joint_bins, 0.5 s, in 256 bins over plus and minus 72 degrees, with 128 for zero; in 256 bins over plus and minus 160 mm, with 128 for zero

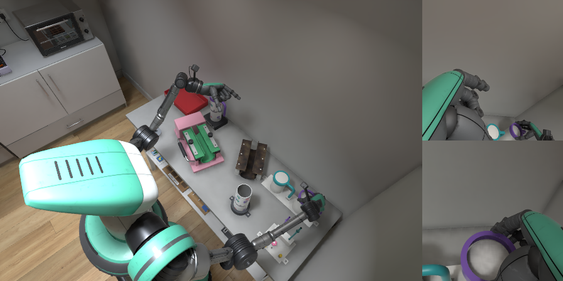R joints 49 21 -4 45 34 -50 18, 699 -360 147, 20 42 -89, 89 -45 0, 76, tips 16 5 125, 21 97 127, 4 96 125, -12 93 122, -28 94 107. L joints 54 20 -6 96 64 -81 61, 575 98 530, 1 -93 -36, -99 -5 9, 72, tips 15 12 123, 15 -105 124, 6 -43 75, -10 -40 66, -21 -39 59. Torso joints 333. Base. Camera 33 -390 1265, 39 43 -81, 75 -66 1

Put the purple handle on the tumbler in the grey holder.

114 131 130 168 124 103 147 163 127 128 127 128 128 128 128 128 128 128 128 128 128 128 128 103 142 143 141 134 126 116 190 128 128 128 128 128 128 128 128 128 128 128 128 128 128 128 128 128 128 128
